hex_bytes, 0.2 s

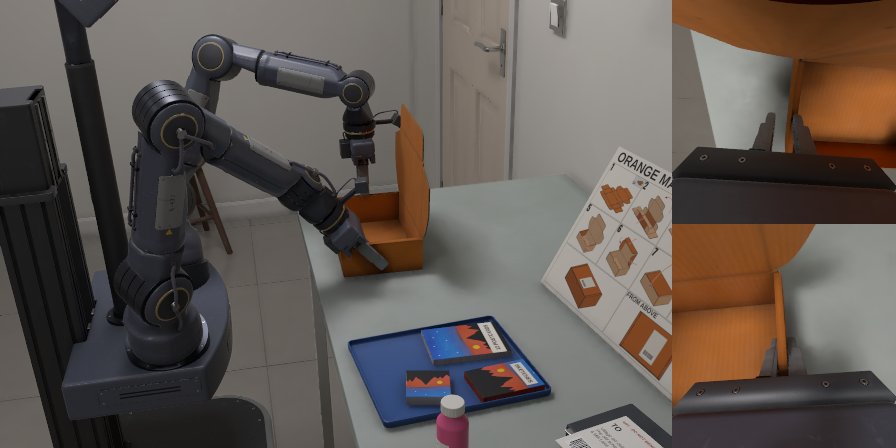R 45 706 1362, 65 75 7, 11 0 -99, 9. L 23 656 1617, 2 100 -2, 10 -2 -99, 23. Base. Camera 733, -2 42 91, 100 6 0

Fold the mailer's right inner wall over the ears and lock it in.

7CB7EB85D7FF80580BF257F98017FB800800800CCC800800800
